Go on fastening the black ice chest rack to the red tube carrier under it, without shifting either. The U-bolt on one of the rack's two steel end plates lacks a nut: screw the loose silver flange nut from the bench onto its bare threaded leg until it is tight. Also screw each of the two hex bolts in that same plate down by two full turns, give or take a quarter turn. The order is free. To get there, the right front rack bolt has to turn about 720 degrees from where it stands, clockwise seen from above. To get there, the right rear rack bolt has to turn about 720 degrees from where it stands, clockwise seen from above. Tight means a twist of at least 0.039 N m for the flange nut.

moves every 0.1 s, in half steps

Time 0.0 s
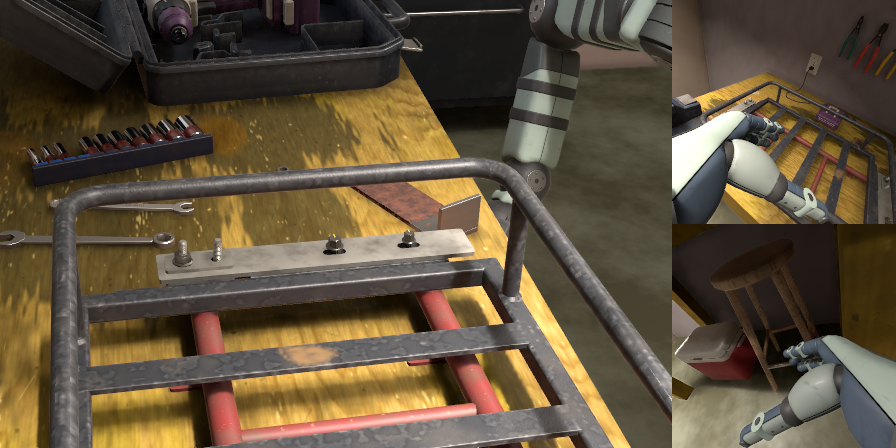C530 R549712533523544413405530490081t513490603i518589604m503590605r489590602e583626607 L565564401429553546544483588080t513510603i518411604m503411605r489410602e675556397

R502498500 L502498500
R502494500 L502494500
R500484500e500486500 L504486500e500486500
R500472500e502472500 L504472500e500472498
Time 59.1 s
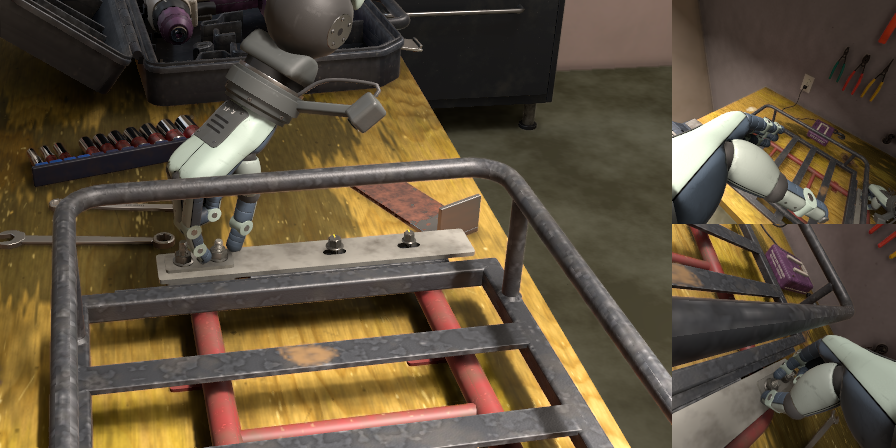C530 R483621451500600500419500441009t511524605i515554606m506538558r492536551e559539491 L565531400429553546544483588080t513510603i518411604m503411605r489410602e675523397

Rt489505500i510496500
Rt493506499i507494499
Rt499507499i501493499
Rt505509499i496491498
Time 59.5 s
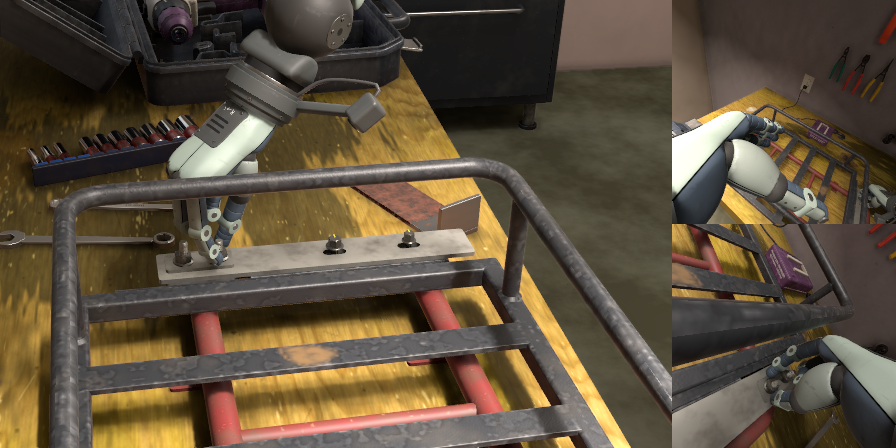C530 R483621451500600500419500441000t503530604i524548605m506538558r492536551e559539491 L565532400429553546544483588080t513510603i518411604m503411605r489410602e675523397

Rt508510498i495490497
Rt508506499i496493498
Rt508505499i497494498
Rt509505499
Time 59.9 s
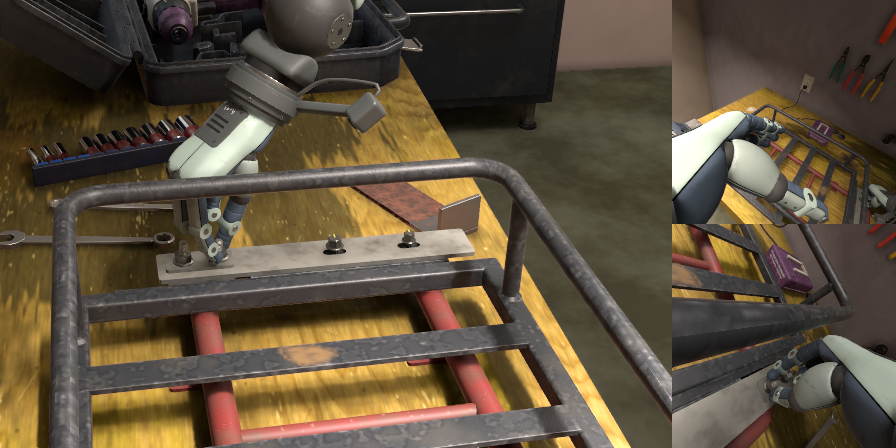C530 R483621451500600500419500441000t505532604i520547605m506538558r492536551e559539491 L565532400429553546544483588080t513510603i518411604m503411605r489410602e675523397

Rt508506498i496493497
Rt508507498
Rt508508497i496492496
Rt508509497
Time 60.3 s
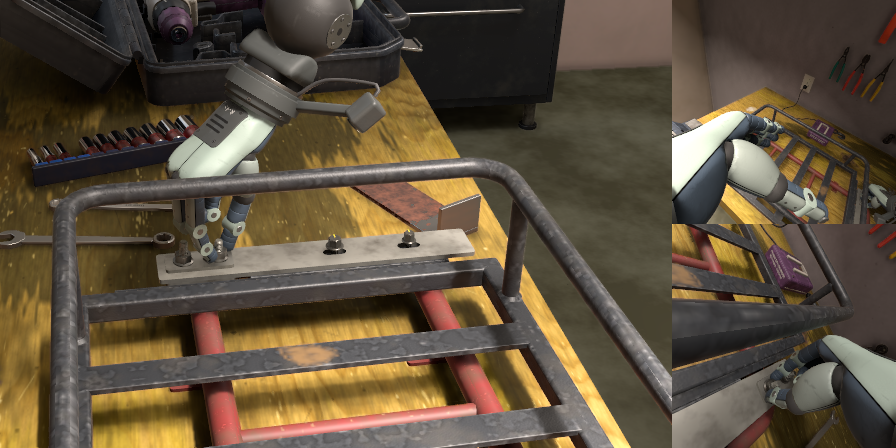C530 R483621451500600500419500441002t510529605i515549605m506538558r492536551e559539491 L565532400429553546544483588080t513510603i518411604m503411605r489410602e675523397

hold
Rt506511496i500491497
Rt502500499i499501500
Rt502497500i499504500
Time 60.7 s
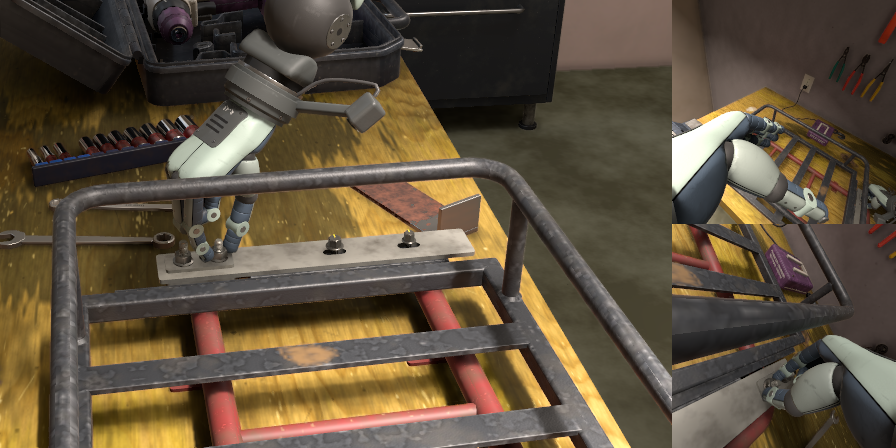C530 R483621451500600500419500441005t513527605i513551606m506538558r492536551e559539491 L565532400429553546544483588080t513510603i518411604m503411605r489410602e675523397

Rt501496500i499504500
Rt497497500i502503500
Rt492500500i506500500
Rt489503500i510497500
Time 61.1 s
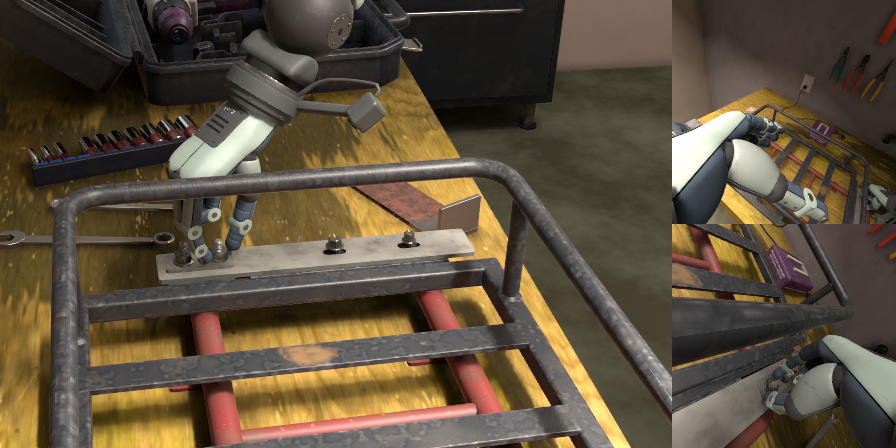C530 R483621451500600500419500441008t509525605i517554605m506538558r492536551e559539491 L565531400429553546544483588080t513510603i518411604m503411605r489410602e675523397

Rt490505500i509495500
Rt497507499i504494499
Rt504509499i498492498
Rt508510498i495490497
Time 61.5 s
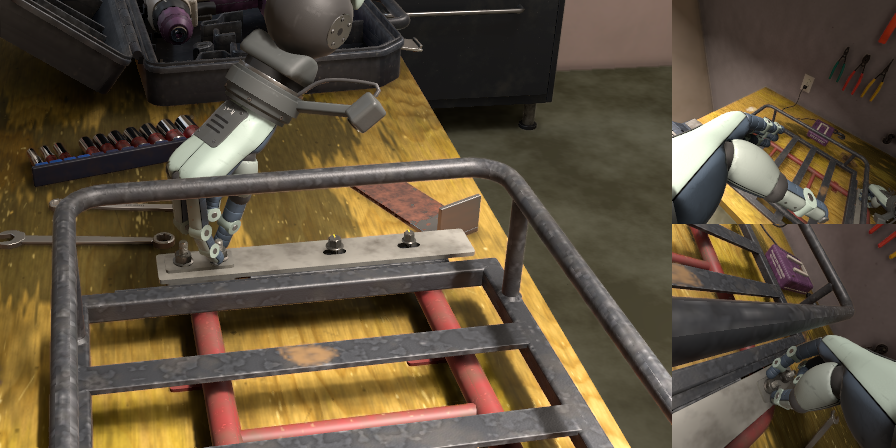C530 R483621451500600500419500441000t504532604i523547605m506538558r492536551e559539491 L565532400429553546544483588080t513510603i518411604m503411605r489410602e675523397

Rt509506499
hold
Ri497494498
Rt507506498i496493497
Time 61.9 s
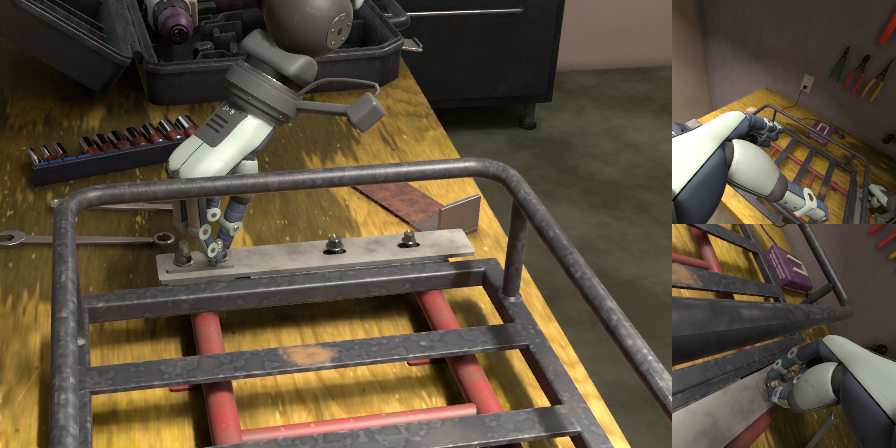C530 R483621451500600500419500441000t507531605i520547605m506538558r492536551e559539491 L565532400429553546544483588080t513510603i518411604m503411605r489410602e675523397

Rt508507498i496493497
Rt508508497i496492496
Rt508509497i497492497
Ri498491497
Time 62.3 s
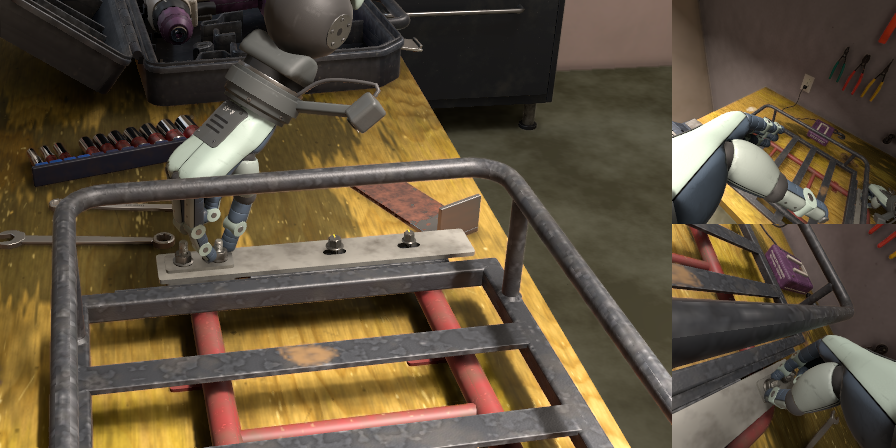C530 R483621451500600500419500441002t511529605i515549605m506538558r492536551e559539491 L565532400429553546544483588080t513510603i518411604m503411605r489410602e675523397

hold
Rt502500500i498500500
Rt502497500i499502500
Rt501496499i499504499
